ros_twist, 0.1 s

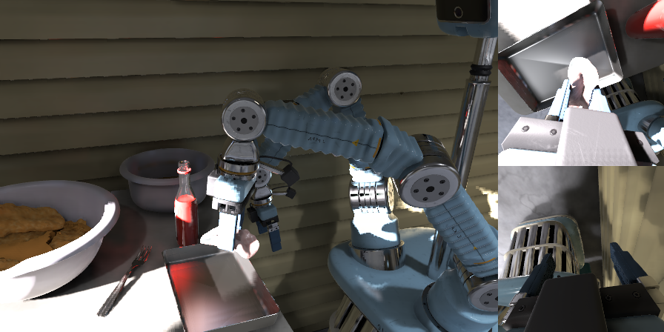R 360 -268 564, -21 1 -98, 0 -100 -1, 94. L 598 99 828, 9 -4 -100, -56 -83 -1, 34. Camera 784 690 1206, -32 -87 -37, -94 34 1

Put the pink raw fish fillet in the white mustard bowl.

right_twist: {linear: {x: 0.000, y: 0.000, z: 0.000}, angular: {x: 0.00, y: 0.00, z: 0.00}}
right_gripper: {position: 0.094}
left_twist: {linear: {x: -0.089, y: -0.179, z: 0.099}, angular: {x: -0.31, y: -0.40, z: -0.02}}
left_gripper: {position: 0.033}
